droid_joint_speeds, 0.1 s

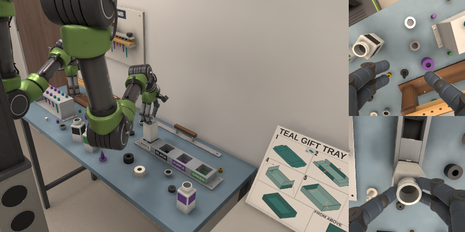R joints -33 6 97 -13 -66 -160, 495 19 150, -3 -1 -100, -97 -24 3, 24, tips 0 -20 145, 12 21 147, -12 21 146. L joints 23 -16 127 -24 -78 -144, 359 385 201, 0 0 -100, 49 87 0, 49, tips 0 34 146, 12 -33 147, -12 -33 147. Torso joints 816. Base. Camera -260 -781 804, 65 57 -50, 67 -74 3

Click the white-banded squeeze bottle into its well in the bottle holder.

[-0.01, -0.03, -0.17, -0.03, 0.20, 0.06, 0.93, 0.000, 0.000, 0.000, 0.000, 0.000, 0.000, 0.000, 0.000, 0.000, -0.57, -0.38, -0.02, -0.38, -0.03, 0.86, 0.60, 0.000, 0.000, 0.000, 0.000, 0.000, 0.000, 0.000, 0.000, 0.000, 0.000, 0.000, 0.000, 0.00]
